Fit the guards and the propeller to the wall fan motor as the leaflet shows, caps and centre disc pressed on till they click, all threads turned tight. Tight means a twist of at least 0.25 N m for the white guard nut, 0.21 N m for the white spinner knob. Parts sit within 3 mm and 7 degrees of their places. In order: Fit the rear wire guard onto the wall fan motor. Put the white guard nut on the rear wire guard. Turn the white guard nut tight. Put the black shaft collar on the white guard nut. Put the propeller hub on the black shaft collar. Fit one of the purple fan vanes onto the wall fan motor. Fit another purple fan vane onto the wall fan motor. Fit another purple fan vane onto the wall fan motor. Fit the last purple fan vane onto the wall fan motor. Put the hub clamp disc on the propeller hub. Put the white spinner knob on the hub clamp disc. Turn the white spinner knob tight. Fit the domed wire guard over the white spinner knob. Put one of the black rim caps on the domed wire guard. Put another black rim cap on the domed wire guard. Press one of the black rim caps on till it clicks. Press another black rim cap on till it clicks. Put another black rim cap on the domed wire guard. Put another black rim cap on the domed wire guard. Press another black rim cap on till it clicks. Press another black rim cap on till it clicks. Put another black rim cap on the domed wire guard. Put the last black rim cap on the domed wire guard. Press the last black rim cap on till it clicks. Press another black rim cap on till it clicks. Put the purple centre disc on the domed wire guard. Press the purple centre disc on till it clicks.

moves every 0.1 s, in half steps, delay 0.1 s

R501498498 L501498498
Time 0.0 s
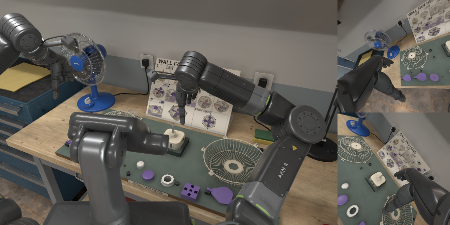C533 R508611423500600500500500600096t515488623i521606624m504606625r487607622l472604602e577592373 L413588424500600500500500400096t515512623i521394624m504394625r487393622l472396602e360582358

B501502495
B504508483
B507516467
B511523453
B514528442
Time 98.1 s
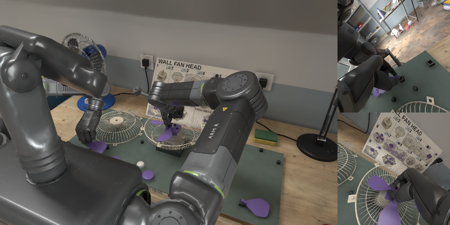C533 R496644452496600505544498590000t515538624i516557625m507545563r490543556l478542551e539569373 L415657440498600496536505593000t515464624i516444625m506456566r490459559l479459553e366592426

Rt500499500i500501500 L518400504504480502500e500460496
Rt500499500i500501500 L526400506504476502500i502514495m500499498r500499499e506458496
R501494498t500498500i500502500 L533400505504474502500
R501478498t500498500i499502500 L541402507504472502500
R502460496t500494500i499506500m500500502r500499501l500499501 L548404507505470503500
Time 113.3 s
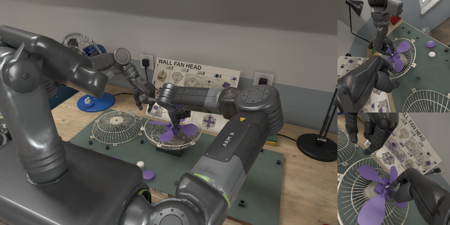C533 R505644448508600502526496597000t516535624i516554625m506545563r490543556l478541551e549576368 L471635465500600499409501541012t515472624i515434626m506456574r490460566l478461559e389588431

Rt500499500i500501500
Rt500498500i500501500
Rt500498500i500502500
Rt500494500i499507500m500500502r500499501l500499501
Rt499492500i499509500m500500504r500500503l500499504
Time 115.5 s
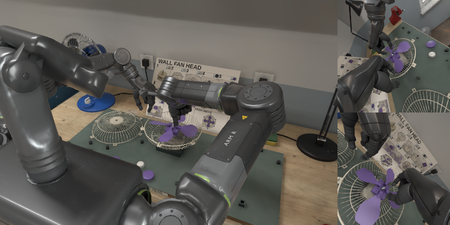C533 R505638448508600502526496597013t515528625i515567626m506544574r490540566l479539560e549573367 L471635465500600499409501541012t515472624i515434626m506456574r490460566l478461559e389588431

Rt500465498i500533497
Rt500474497i501522496
hold
hold
hold
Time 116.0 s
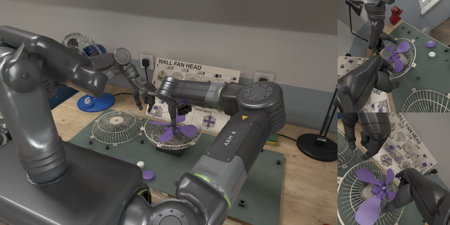C533 R505638448508600502526496597070t515490623i515605624m506544574r490540566l479539560e549573367 L471635465500600499409501541012t515472624i515434626m506456574r490460566l478461559e389588431

Rt500499500
R499492497t500508501i500497501e498494499 L496498498
R495470496t500514501i500492501e495482497 L480498506
R489444495500498500500t501515499i500489501e495472493 L463498513
R475422488499496502500t500512494i500488499e491464491 L457496515
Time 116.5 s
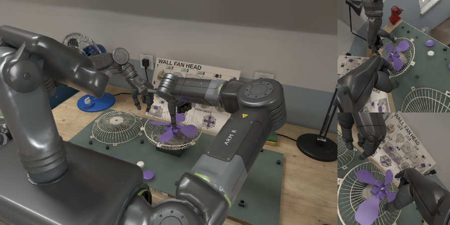C533 R504633448508600502526496597058t515498624i515599625m506544574r490540566l479539560e549571367 L468635466500600499409500541012t515472624i515434626m506456574r490460566l478461559e388588431

R459412480501496503500t500511488i500487491e484456492 L463496513
R438420472501494503500t500511485i500486485e475456497 L480498506
R421436466499494502500t501510488i501489484
R410462461499494502500t501512493i501490490
R405488458499494502500t501506498i500499500
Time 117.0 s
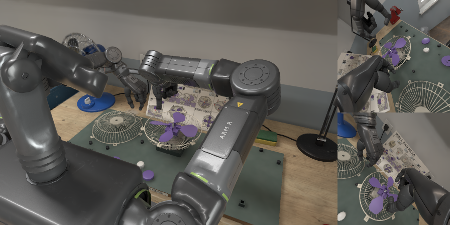C533 R488614442506600503521496598030t516516608i516578609m506544574r490540566l479539560e543560365 L462635468501600499409501541012t515472624i515434626m506456574r490460566l478461559e384589431

R403510458501492503500t500503499i500496499r500500499l500500499e451488523
R403528458500492504500r500501500l500499500e449496527
R408544460498492504500t500502500i500499498e448508530
R415556464499492502500i500497500r500500501
R423570465501492503500
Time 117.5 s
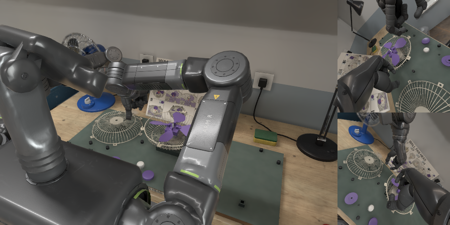C533 R460623430504600503513497599022t516522607i516574608m506544574r490541566l478538560e527559374 L462635468500600499409501541012t515472624i515434626m506456574r490460566l478461559e384589431

R434576470500494504500t500501499i500496499r500500499l500501499e465570545 L501496498
R443588475500494504500t500501500i500498500r500500499l500501500e478608549
R454594480501494503500t500501499i500497499e479624543
R466598483499494502500t501505499i501494499m500500497r500500498l501500498e485632531 Le499500502
R477590489501496503500t501500500i500501500m500500501r500500501l501500500e492628516
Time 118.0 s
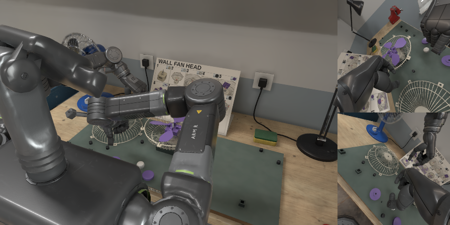C533 R446645425501600503508497600017t516524606i517569607m506544574r490540565l478539560e520579383 L462635469500600499409501541012t515472624i515434626m506456574r490460566l478461559e384589431

R486574493m500500501r500500501e497602505
R494550495502498501500e498572499
R500526496500498500500e504540497
hold
hold
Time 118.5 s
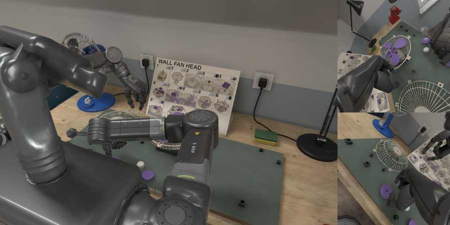C533 R443660424500600503506497600018t517524606i517570607m506544574r490540566l479539559e519603385 L462635469500600499409501541012t515472624i515434626m506456574r490460566l478461559e384588431

hold
R503514499e499524497
R504528500e501548494
R503536499e503558490
R503538499e499558488
R503536499e499550488
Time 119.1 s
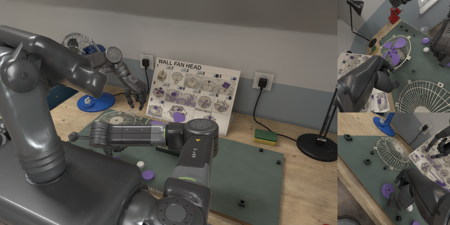C533 R443665424500600503506497600018t517524606i517570607m506544574r490540566l479539559e520611384 L462635469500600499409501541012t515472624i515434626m506456574r490460566l478461559e384588431

R501526498e498536490
R501514498
hold
R502500496
Rt500503500i500498500
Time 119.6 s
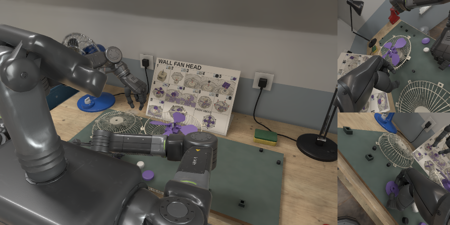C533 R443671425500600503506497600018t517524606i517570607m506544574r490540566l479539559e520619382 L462635468500600499409501541012t515472624i515434626m506456574r490460566l478461559e384588431

Rt500505500i500496500e501508498
hold
Ri500496500e499512497
Ri500496501
Ri500496501
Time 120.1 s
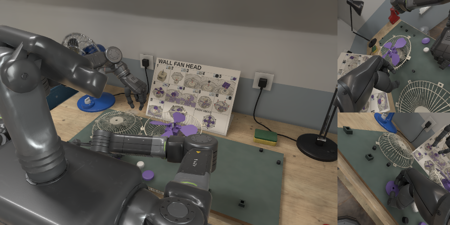C533 R443671425500600503506497600011t517529606i518565607m506544574r490540566l479539559e520621381 L462635468500600499409501541012t515472624i515434626m506456574r490460566l478461559e384588431

Rt500502501i500496501
Rt500503500i500495500
Rt500503500i500499500
Rt500500499i500499499
Rt501502498i501496498m500500498r500500498l500500499
Rm500500497r500500497l500500497
Rt501503499m500500497
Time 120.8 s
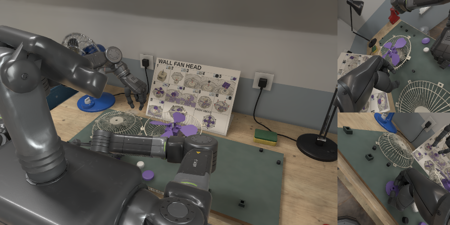C533 R443671425500600503506497600008t518530606i518563607m506544573r490540565l479539559e520621381 L462635469500600499409501541012t515472624i515434626m506456574r490460566l478461559e384588431

Rt500503499m500500497r500500497
Rm500500497r500500497l500500498
Rm500500497l500501498
hold
R501496498m500500497r500501498l500501498
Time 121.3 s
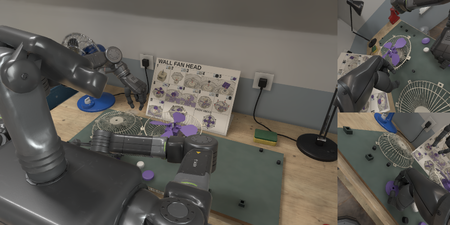C533 R443671425500600503506497600008t518531606i518563608m506544568r490540561l479540555e520621381 L462635468500600499409501541012t515472624i515434626m506456574r490460566l478461559e384588431

R501482498e499506497
R503462499i501495498
R511442501t500504498i501494498m500501498r500501498l500501498
R521426503m500501498
R537420511m500501498r499501498l500501498
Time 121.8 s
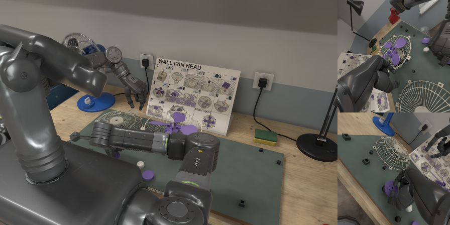C533 R445662425500600503506497600007t518531606i518562608m506545565r490541558l478541553e521619382 L462635469500600499409501541012t515472624i515434626m506456574r490460566l478461559e384588431

R553424519m500500498
R567434526r499501499
R577442528e556462485
R583452531e559466480
R586460533
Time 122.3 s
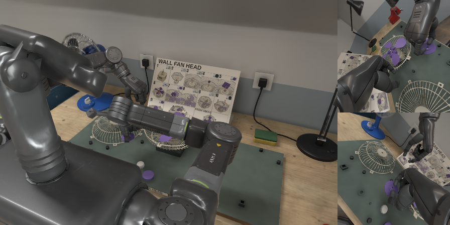C533 R461644432500600503506497600007t518531606i518562608m506545563r489543557l478542551e532609380 L462635469500600499409501541012t515472624i515434626m506456574r490460566l478461559e384588431

R587468535501500498500
R591474537e547498472
R591480537
R592488535
R587496535
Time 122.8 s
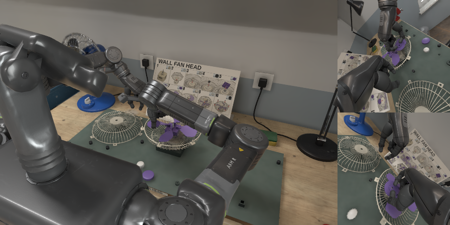C533 R486637443501600503506497600007t518531606i518562608m506545563r489543557l478542551e546606372 L462635469500600499409501541012t515472624i515434626m506456574r490460566l478461559e384588431

R580504532
R558514522
R532520511
R513516504
R503504499503500499500
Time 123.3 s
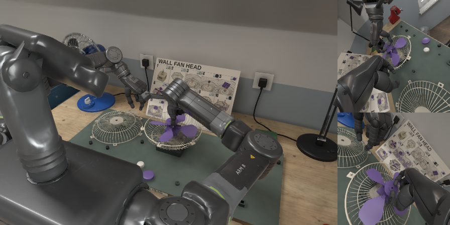C533 R501641449501600503506497600007t518531606i518562608m506545563r489543557l478542551e553608367 L462635469500600499409501541012t515472624i515434626m506456574r490460566l478461559e384588431

hold
hold
hold
hold
R502496496497500501500
R504496497495500502500
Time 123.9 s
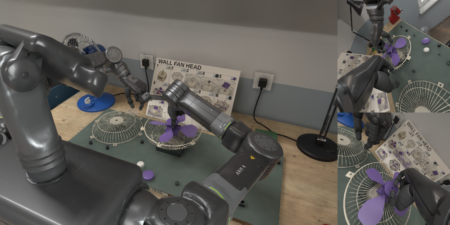C533 R501641449501600504506496600007t518531606i518562608m506545563r489543557l478542551e553608366 L462635469500600499409501541012t515472624i515434626m506456574r490460566l478461559e384588431

R503506499
R501516498
R500512496
hold
hold
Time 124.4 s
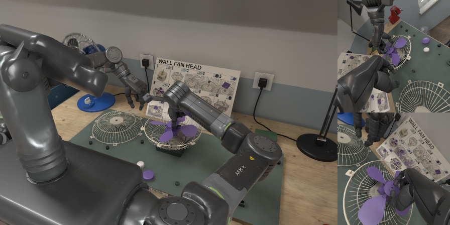C533 R502643449500600502506498600007t518532606i518562608m506545563r489543557l478542551e553609366 L462635469500600499409501541012t515472624i515434626m506456574r490460566l478461559e384588431

R499508497
R499514497t500503499i501496498
R499510497t500501500i500498500
Rt500499500i500501500
Rt500498500
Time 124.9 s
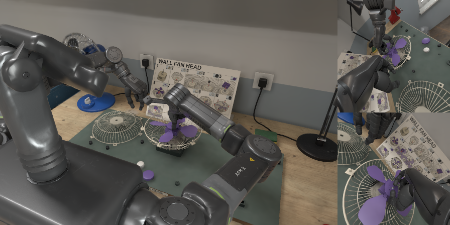C533 R502646449500600501506499600007t518532606i518562609m506545563r489543557l478542551e553610366 L462635469500600499409501541012t515472624i515434626m506456574r490460566l478461559e384588431

Rt500497500i500503499
Rt500495501i499506500m500499503r500500502l500499501
Rt500495501i499506500m500499506r500499504l501498505
Rt499496500l500499503
R502498496m500500506r501497504l501498504
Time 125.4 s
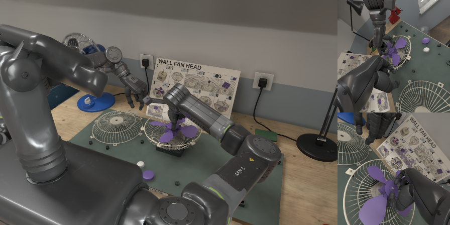C533 R502645449500600502506498600015t518526607i517568608m506544567r490542559l478540554e553611366 L462635469500600499409501541012t515472624i515434626m506456574r490460566l478461559e384588431

Rm500500506r501498504l501498503
hold
Rr500500502l500500502
R501494498r500500502l500500501
R501480498l500500501
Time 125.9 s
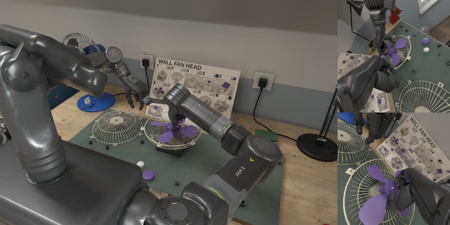C533 R502645449500600502506498600017t517524606i517569608m506544574r490540564l479538558e553611366 L462635469500600499409501541012t515472624i515434626m506456574r490460566l478461559e384588431

R499464497l500501501
R499458497
R502462496e499476506
R502476496e501482503
hold
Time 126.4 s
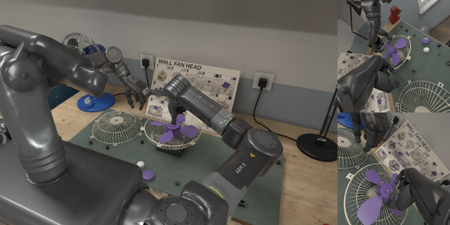C533 R502637449500600502506498600017t517524606i517569608m506544574r491540565l478539559e553606367 L462635469500600499409501541012t515472624i515434626m506456574r490460566l478461559e384588431

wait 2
R501498498t500500501i500502502m500500501
Rt501494508i500509510m499501512
Rt501482516i501522516m498514535
Rt500470516i504529514m499537547
Rt501471509i505525506m501557538
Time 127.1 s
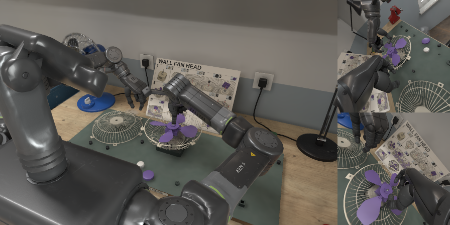C533 R502637449500600502506498600029t518518615i517579619m506544588r491540565l478539559e553605367 L462635469500600499409501541012t515472624i515434626m506456574r490460566l478461559e384588431

Rt498481501i506513500m502543518
Rt498491498i503505498m501528502
Rm500512499
hold
Rt499502501i501502500m500499500
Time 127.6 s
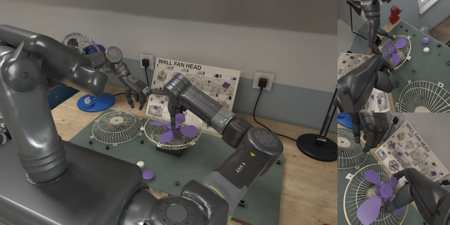C533 R502637449500600502506498600096t516488623i523602625m506603625r491540565l478539559e553605367 L462635469500600499409501541012t515472624i515434626m506456574r490460566l478461559e384588431

R490496489500496500500t499511502i501497500m500492500
R473492474500486500500t499517502i501491500m500488500
R451490454499472502500t500512501i500488500m500488500
R435492437499458502500t500508500i500490500m500488500
R427498431498446499500i500490500m500488500
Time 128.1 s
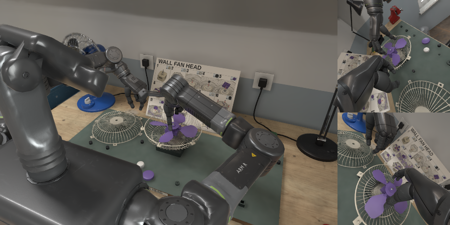C533 R496636444500600501495499600077t515501626i524593626m506594625r491540565l478539559e554606366 L462635469500600499409501541012t515472624i515434626m506456574r490460566l478461559e384588431

R423508429498436499500t500502498i500489500m500488500
R423522429497432501500t500507499i500490500m500488500e503518495
R429538435499432502500t500510500i500491500m500495500e497524496
R441558443499436502500t500511500i500495500m500496500
R456574457499444502500t500501500i500498500m500498500
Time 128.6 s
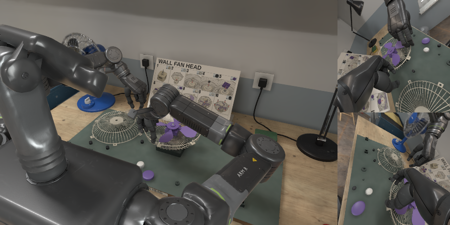C533 R474642425500600501436500577050t515512625i524577626m506577625r491540565l478539559e554612365 L462635469500600499409501541012t515472624i515434626m506456574r490460566l478461559e384588431

R471574473497458501500t500504499i500496499m500495499r500501499l501500499
R486558487500472500500t500503500i500499500m500499500r500501501l501500501
R496534494500486500500t500503500i500498500m500499500
R500512496t500507500i500497500m500498500r499500499l500500499
Rt500501500i500500499m500501500r499500500l500499500
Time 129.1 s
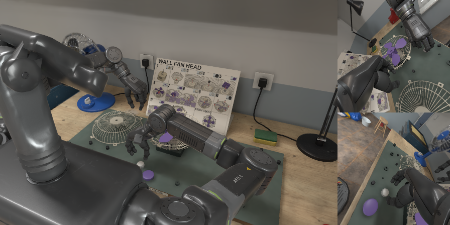C533 R468657420500600500417500555042t515517624i524574626m506574625r491540566l479539560e552620364 L462635469500600499409501541012t515472624i515434626m506456574r490460566l478461559e384588431

Rt500501500i500502500
R501498498i500503500r500500501l500500501
R503508499
R503522499502498501500
R504534497
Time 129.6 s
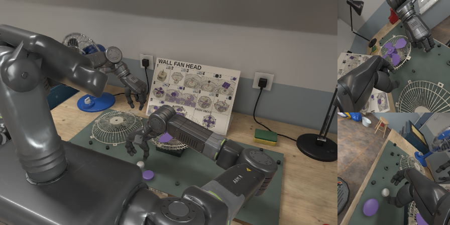C533 R468658420500600500417500555041t515519624i524575625m506575625r490540566l479539560e552620364 L462635469500600499409501541012t515472624i515434626m506456574r490460566l478461559e384588431

R504540497
R502536496
R502530496
R501520498500500500500
hold
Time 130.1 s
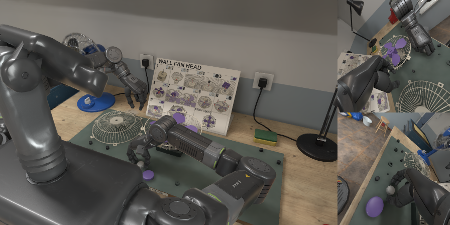C533 R469668420500600500416500555041t515519624i524575625m506575625r490540566l479539560e552626361 L462635469500600499409501541012t515472624i515434626m506456574r490460566l478461559e384588431

hold
Rt500501500
Rt500506500i500495500m500495500
hold
hold
Rt500505500i500496500m500495500
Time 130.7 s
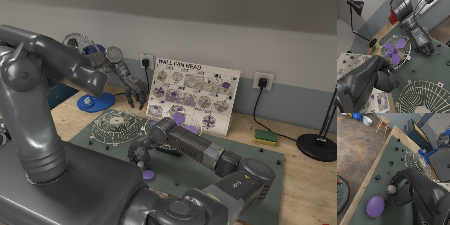C533 R469669420500600500416500555034t515522625i524571625m506570625r490540566l479539560e552626361 L462635468500600499409501541012t515472624i515434626m506456574r490460566l478461559e384588431

Rt500505500i500496500m500495500
Rt500505500i500496500m500495500
Rt500506500i500495500m500495500
Rt500507499i500496500m500495500
Rt500503499i500495500m501500500
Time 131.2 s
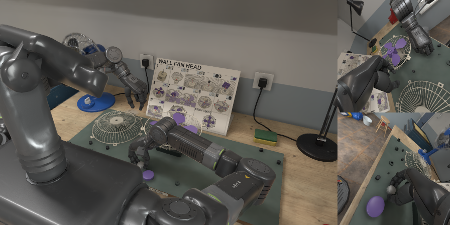C533 R469669420500600500416500555026t515524625i524565625m506564626r490540566l479539560e552626361 L462635468500600499409501541012t515472624i515434626m506456574r490460566l478461559e384588431

Rt500505499i500499500m500499499
Rt501510498i499497499m500496498r500500499l500500499
Rt501517496i499495498m500493497r500500497l500500497
Rt502520495i499493498m500491497l501500497
Ri499493498r500500497
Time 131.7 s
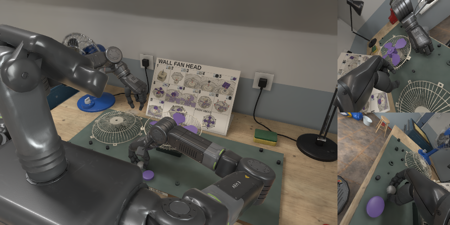C533 R469669420500600500416500555023t515526625i524564625m506564625r490540564l478539558e552626361 L462635468500600499409501541012t515472624i515434626m506456574r490460566l478461559e384588431

Rr500500497l501501497
hold
Rr500500497
Rr500501497l500500498
hold
R499490497r500501497l500500498
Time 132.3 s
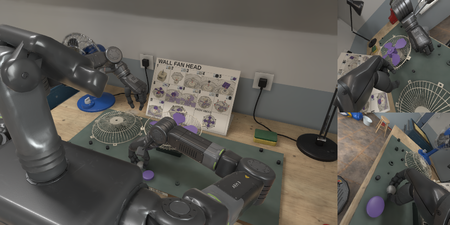C533 R469669420500600500416500555022t515527625i524563625m507563625r490540560l479540554e552626361 L462635468500600499409501541012t515472624i515434626m506456574r490460566l478461559e384588431

R501472498
R502446501500496500500
R505426503500490500500i498492498r500501499l500501499
R510414507500482500500
R518408513500478500500
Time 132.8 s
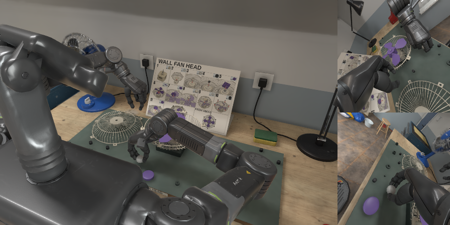C533 R469657421500600500414500550022t515527625i524564625m507564625r490542557l478541552e552619364 L462635469500600499409501541012t515472624i515434626m506456574r490460566l478461559e384588431

R528406525500476500500t502517495r499501499l500501499
R539414534500474500500
R550428544500472500500
R559442553500470500500
R565462558500472500500e474468527
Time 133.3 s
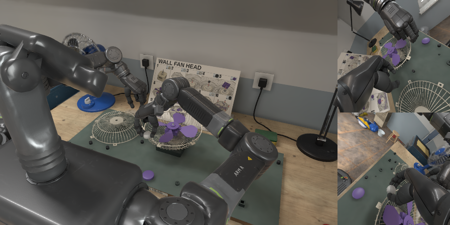C533 R478636429500600500405500530022t516527624i524564626m506564625r490543556l478542551e551609368 L462635469500600499409501541012t515472624i515434626m506456574r490460566l478461559e384588431

R571478565500474500500e466468530
R570498563500476500500e458474533
R566514561500478500500
R552526545501484498500
R529530523501492498500
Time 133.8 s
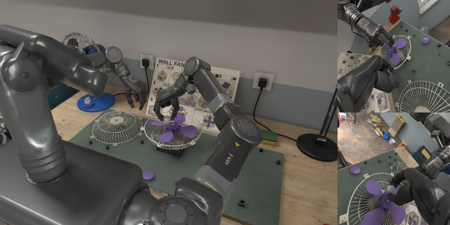C533 R496632446499600499400499506022t516527624i524564626m506564625r490543556l478542551e540602377 L462635469500600499409501541012t515472624i515434626m506456574r490460566l478461559e384588431

R514524507501496498500t500516496r500501500
R506512501
R502500496503500499500
R502498496
hold
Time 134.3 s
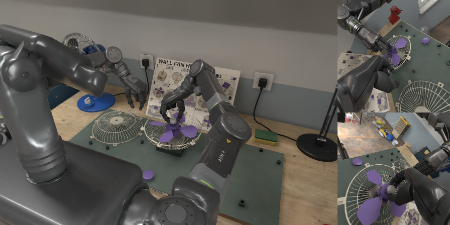C533 R500637450499600500400499502022t515527625i524564626m506564625r490543556l478542551e537602379 L462635468500600499409501541012t515472624i515434626m506456574r490460566l478461559e384588431

R501500498
R499500497501502498500
R499504497
R502506496
R502508496
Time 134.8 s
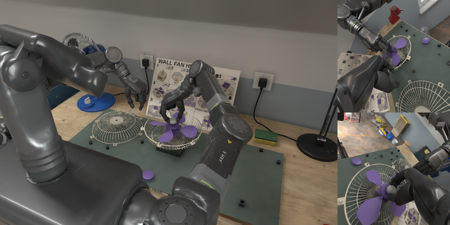C533 R500638450500600500400500503022t515527625i524564626m506564625r490543556l478542551e537603379 L462635469500600499409501541012t515472624i515434626m506456574r490460566l478461559e384588431

R502508496
hold
R502506496
hold
Rt503516495i499492497
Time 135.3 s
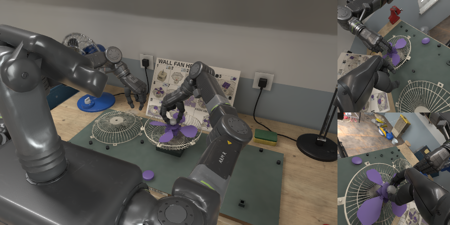C533 R500639450500600501400500503022t514527624i524563625m506564625r490543556l478542551e537603378 L462635468500600499409501541012t515472624i515434626m506456574r490460566l478461559e384588431

hold
R501504498
R501500498
R501500498
R499500497
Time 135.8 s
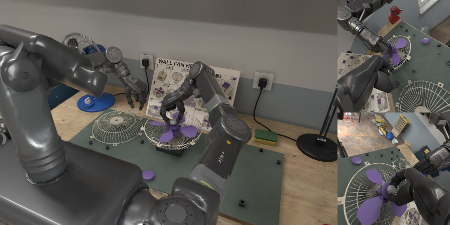C533 R500639450500600500400500503022t515527624i524563625m506563625r490543556l478542551e536603379 L462635469500600499409501541012t515472624i515434626m506456574r490460566l478461559e384588431

R498500495
R499500493
R502500492
hold
R505500494
